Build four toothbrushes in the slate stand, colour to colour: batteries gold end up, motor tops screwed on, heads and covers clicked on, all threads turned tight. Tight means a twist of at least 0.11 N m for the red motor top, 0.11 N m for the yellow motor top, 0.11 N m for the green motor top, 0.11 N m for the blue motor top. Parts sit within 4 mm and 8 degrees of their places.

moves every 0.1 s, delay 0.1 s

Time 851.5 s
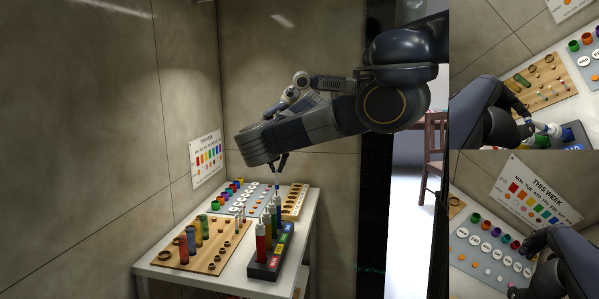C514 R546563570500600500407500537050t515515624i523579625m507579625r490540566l479539560e648523554 L537580499499600500598501481000t515464624i516445626m507455563r490457556l478458551e517543434

L500505498502504502500e494496495
L501507498501504501500e495496496
L501507498500507500500e494497494
L500505499500510500500e493499491
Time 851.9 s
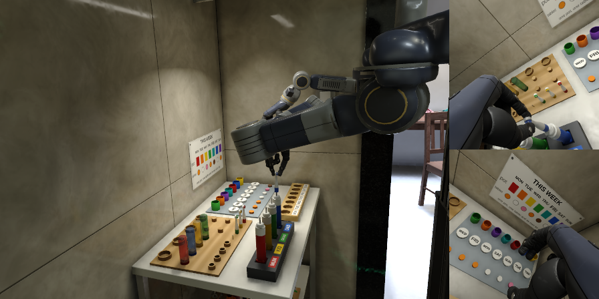C514 R546563570500600500407500537050t515515624i523579625m507579625r490540566l479539560e648523554 L537583499497600503597503475000t515464624i516445626m507455563r490457556l478458551e515542432

L500505499500513500500e492499489
L501505498500513500500
L500505498500508500500
hold
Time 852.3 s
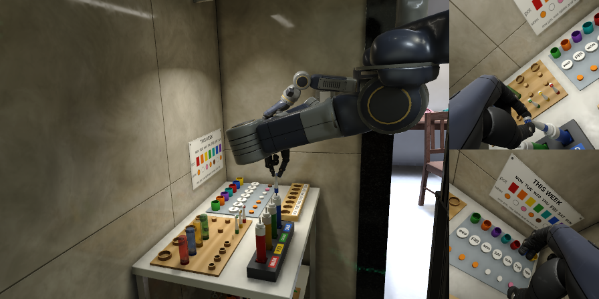C514 R546563570500600500407500537050t515515624i523579625m507579625r490540566l479539560e648523554 L537583499498600504591504459000t515464624i516445626m507455563r490457556l478458551e512541427

L501504498499501500500
hold
hold
hold
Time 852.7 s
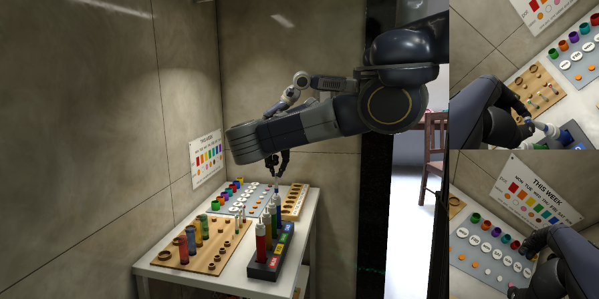C514 R546563570500600500407500537050t515515624i523579625m507579625r490540566l479539560e648523554 L537583499497600504590504457000t515464624i516445626m507455563r490457556l478458551e511541427

L501503498499493500500
L502502498499488501500
L502503499499498501500t504485495
L501504499499510501500
